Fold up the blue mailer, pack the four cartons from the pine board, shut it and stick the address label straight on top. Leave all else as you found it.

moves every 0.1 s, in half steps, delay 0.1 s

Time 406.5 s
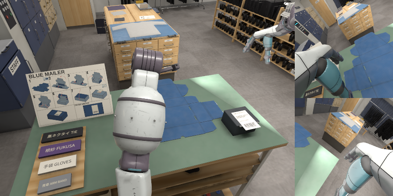C540 R637613469500600500464500593119t521486652i530630654m506630655e747612423 L491622398500600501535501406119t522514652i530370654m506370654e489639285

hold
R500496500 L500496500
R500486500e489508501 L501486498e502492504
R501474498e482508503 L501474498e505482504
R501464498e482498501 L500462500e505472504
R500456497e482486501 L500456500e505466507
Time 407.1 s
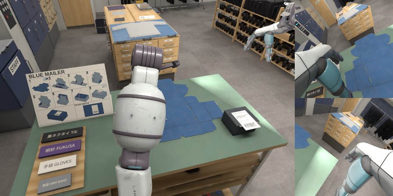C540 R637609469499600500464499593119t521486652i530630654m506630655e745613423 L491618398500600501535501406119t522514652i530370654m506370654e489637286

R500446500e479478501 L500446500e505462509
R500444500e479474501 L500446500502500501500e505458509
R500452500501500498500e486472499 L500452500e505460504
R500458500e490472497 L500458500e503460503
R498458499e490472497 L500456500e503460505
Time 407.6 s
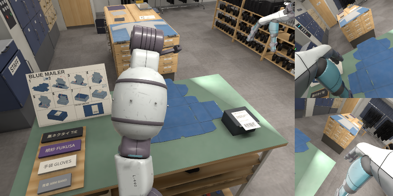C540 R637596469500600501464499593119t521486652i530630654m506630655e741607423 L491604398499600501535502406119t522514652i530370654m506370654e491627288

R498458499500500500500e490470497 L500458500e503462503
R500456500e491470498 L500458500e503462503
R502462501e493472497 L500462500e503464503
R500460500e493470497 L500460500e503464503
R500462500e493470497 L500460500e504462501
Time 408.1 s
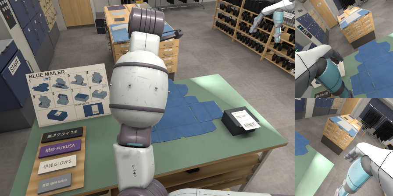C540 R637585468499600501464499593119t521486652i530630654m506630655e738599423 L491593398499600501535502406119t522514652i530370654m506370654e491617289

R498458499e491468495 L500458500e504460501
R500456500e492466494 L500458500e506458499
R500456500e492464494 L501456498e504456498
R500456500e492466494 L501456498e506456499
R500456500e491466492 L500456500e506456499
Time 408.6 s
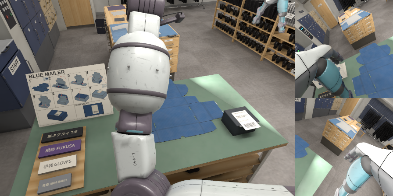C540 R637573468499600501464499593119t521486652i530630654m506630655e736590421 L491582397499600501535502406119t522514652i530370654m506370654e493606289

R499456502e489466491 L499454502e507454501
R499462502e490468490 L500462500e508456496
R499472502e496474486 L500472500e508460491
R500486500e493488489 L499486502e508474493
R499500502e489506494 L500498503498500499500
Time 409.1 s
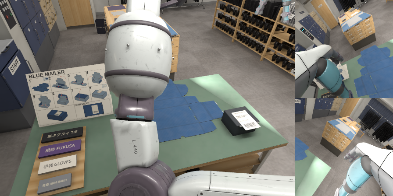C540 R637563469499600501464499593119t521486652i530630654m506630655e733582419 L491572397499600501535502406119t522514652i530370654m506370654e494595288

R499508502498500499500e490512500 L500506503
hold
hold
hold
R501496498
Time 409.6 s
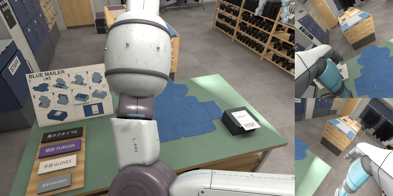C540 R637564469500600500464500593119t521486652i530630654m506630655e732583418 L491573398500600500535500406119t522514652i530370654m506370654e495594288

B500501500
B500504499
B500507498
B500511498
B500514498
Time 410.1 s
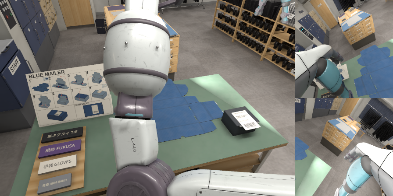C540 R636564469500600500465500594119t521486652i530630654m506630655e731583417 L490573398500600500535501406119t522514652i530370654m506370654e494594288

B500517497
B500520495
B500523495
B500526495
B501528494
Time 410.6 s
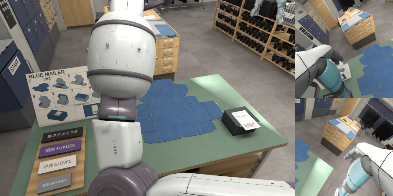C540 R629564465500600500466500594119t521486652i530630654m506630655e724583413 L482572397500600501534501406119t522514652i530370654m506370654e485594287

B501531493
B500533493
B500534493
B500536493
B501538492
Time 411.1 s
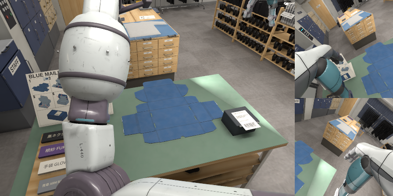C540 R618564460500600500468500595119t521486652i530630654m506630655e712583406 L469573395500600501531501405119t522514652i530370654m506370654e470594286

B501539492
B501539492
B500540492
B500541492
B500541491
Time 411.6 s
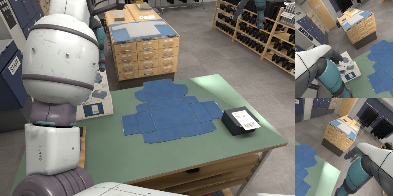C540 R604564454500600500471500596119t521486652i530630654m506630655e696583398 L453573394500600501528501404119t522514652i530370654m506370654e451594284

B501540491
B501539492
B500539493
B500538492
B500536492
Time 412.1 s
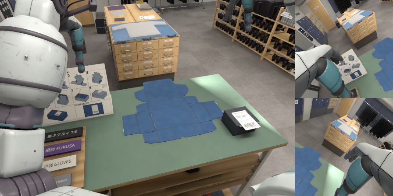C540 R589564449500600500474500597119t521486652i530630654m506630655e680583390 L437573393500600501526500403119t522514652i530370654m506370654e432594283

B501535493
B501533493
B500531493
B500528494
B500526495
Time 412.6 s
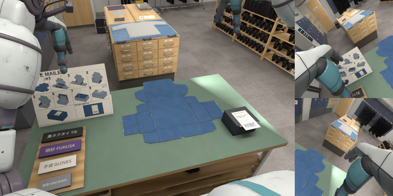C540 R578564445500600500477500597119t521486652i530630654m506630655e667583383 L424573393500600501523500403119t522514652i530370654m506370654e416594284

B500523495
B500521496
B500518497
B500515497
B500511497
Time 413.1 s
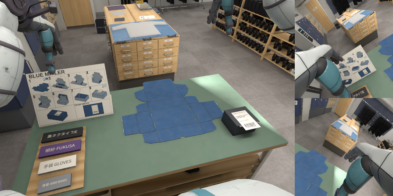C540 R570564442500600500478500598119t521486652i530630654m506630655e657583379 L415573393500600501521501402119t522514652i530370654m506370654e405594283

B500508498
hold
hold
hold
hold
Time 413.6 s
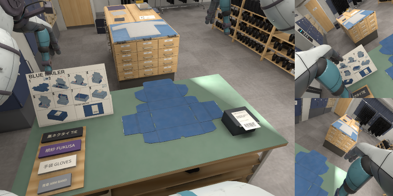C540 R568564441500600500479500598119t521486652i530630654m506630655e655583377 L413572393500600501521501402119t522514652i530370654m506370654e401594284

hold
hold
hold
Le492484488
Le481466472
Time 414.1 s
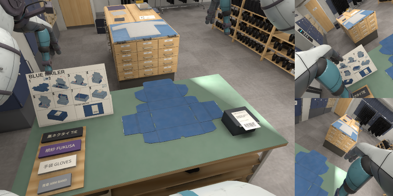C540 R568564441500600500479500598119t521486652i530630654m506630655e655583377 L413573393500600501521501402119t522514652i530370654m506370654e401594284

Le478454464
Le479454465
Le481454464
Le482454465
Le485456470
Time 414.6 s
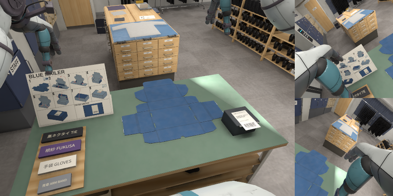C540 R568564441500600500479500598119t521486652i530630654m506630655e655583377 L413573393500600500521500402119t522514652i530370654m506370654e397583276

Le489460473
Le490462474
Le492462478
Le492464478
Le494464479
